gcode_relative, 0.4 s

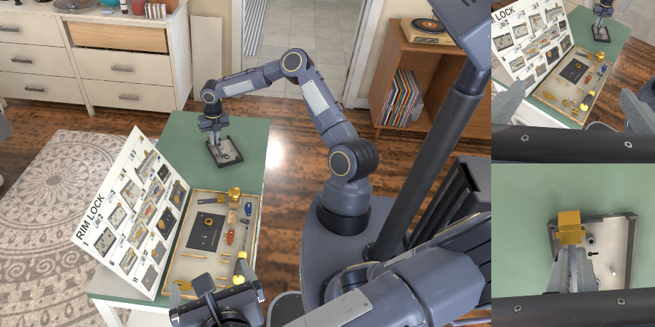R 519 -483 43, 0 0 -100, -86 -51 0, 7. L 370 276 391, 32 -80 -50, -89 -43 11, 110. Base. Camera 290 564 948, 7 -72 -69, -99 -12 3

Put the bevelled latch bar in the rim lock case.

T1 G91 G1 X0.7 Y0.2 Z-2.0 A0.0 B0.1 C0.5 S0.4
